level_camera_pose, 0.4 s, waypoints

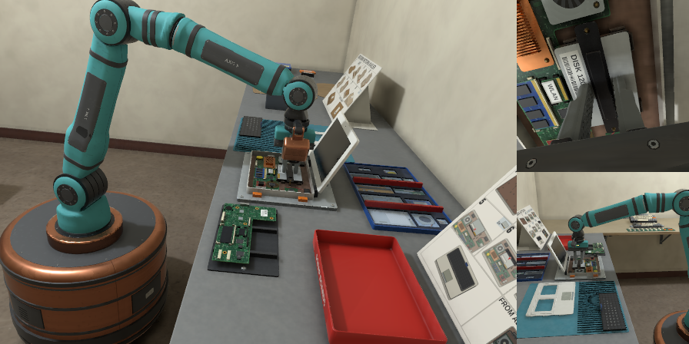R 135 453 1003, 0 100 0, 100 0 -4, 23. Camera 478, 4 43 90, 100 -9 0
R534613501500600500600500496023

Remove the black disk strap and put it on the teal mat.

R534611501500600500600500496010
